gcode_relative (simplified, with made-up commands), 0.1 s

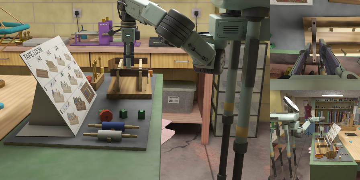R 558 -16 1016, 1 0 -100, 6 -100 0, 25. Base. Camera 400 1306 1306, 9 -95 -29, -100 -10 0

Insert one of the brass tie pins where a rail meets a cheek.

G91 G1 X17.3 Y-7.2 Z9.1 A0.0 B-0.8 C-2.1 S25.3
